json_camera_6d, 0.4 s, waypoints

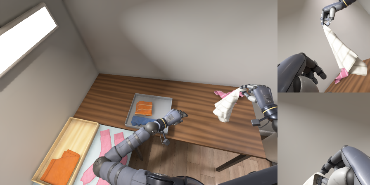R 532 -16 701, -11 -28 95, -12 -95 -29, 0, tips 16 40 124, 17 54 125, 7 45 63, -10 43 56, -22 42 51. L 273 157 829, 72 13 68, -53 73 43, 17, tips 15 -24 124, 15 -69 125, 6 -44 74, -10 -40 66, -22 -39 59. Base. Camera 972, -14 -61 -78
{"right": {"position": [0.532, -0.016, 0.701], "rotation": [-0.986, 0.147, -0.072, -0.121, -0.950, -0.290], "gripper": 0.000, "thumb": [0.016, 0.040, 0.124], "index": [0.017, 0.054, 0.125], "middle": [0.007, 0.045, 0.063], "ring": [-0.010, 0.043, 0.056], "little": [-0.022, 0.042, 0.051]}, "left": {"position": [0.273, 0.157, 0.829], "rotation": [0.439, 0.674, -0.595, -0.535, 0.728, 0.429], "gripper": 0.017, "thumb": [0.015, -0.024, 0.124], "index": [0.015, -0.069, 0.125], "middle": [0.006, -0.044, 0.074], "ring": [-0.010, -0.040, 0.066], "little": [-0.022, -0.039, 0.059]}, "base": [0.000, 0.000, 0.000]}

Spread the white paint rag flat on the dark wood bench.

{"right": {"position": [0.532, -0.016, 0.701], "rotation": [-0.986, 0.149, -0.073, -0.121, -0.949, -0.291], "gripper": 0.000, "thumb": [0.018, 0.068, 0.110], "index": [0.021, 0.029, 0.110], "middle": [0.007, 0.045, 0.063], "ring": [-0.010, 0.043, 0.056], "little": [-0.021, 0.042, 0.051]}, "left": {"position": [0.273, 0.157, 0.829], "rotation": [0.439, 0.673, -0.595, -0.535, 0.728, 0.429], "gripper": 0.017, "thumb": [0.015, -0.025, 0.125], "index": [0.015, -0.068, 0.125], "middle": [0.006, -0.044, 0.074], "ring": [-0.010, -0.040, 0.066], "little": [-0.021, -0.039, 0.059]}, "base": [0.000, 0.000, 0.000]}
